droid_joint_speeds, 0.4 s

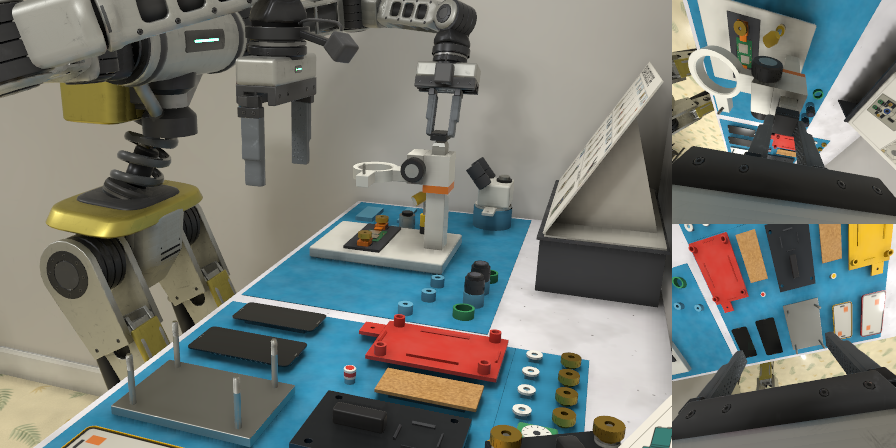R joints 94 68 -77 114 -81 105 -132, 380 -300 1037, 0 0 -100, 0 -100 0, 110. L joints 110 64 -110 99 116 -76 122, 441 265 992, 0 -34 -94, 100 0 0, 29. Torso joints 401. Base. Camera 723 -1022 1211, -34 89 -30, 93 36 1

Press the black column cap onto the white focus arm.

[0.00, 0.00, 0.00, 0.00, 0.00, 0.00, 0.00, 0.00, -0.02, 0.00, -0.01, 0.00, -0.02, 0.03, 0.01, 0.81, 0.000, 0.000, 0.000, 0.000]
